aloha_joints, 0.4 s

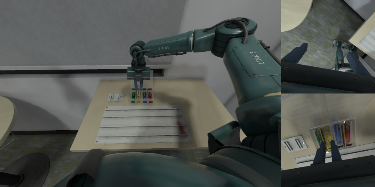R joints 107 36 -115 90 -75 74 -109, 508 -184 72, 0 1 -100, -38 -93 -1, 15. L joints -8 137 20 84 136 -100 11, 389 395 374, 0 0 -100, 0 -100 0, 110. Torso joints 374. Base. Head -22 44. Camera 105 -31 444, 67 -27 -69, -38 -93 0
[-0.135, 2.388, 0.356, 1.471, 2.374, -1.754, 0.190, 1.00, 1.860, 0.622, -2.015, 1.568, -1.316, 1.297, -1.894, 0.14, 0.374, 0.000, 0.000, 0.000, -0.389, 0.768]

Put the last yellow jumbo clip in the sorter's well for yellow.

[-0.134, 2.388, 0.356, 1.472, 2.374, -1.754, 0.191, 1.00, 1.818, 0.622, -2.027, 1.568, -1.348, 1.253, -1.892, 0.26, 0.374, 0.000, 0.000, 0.000, -0.386, 0.767]
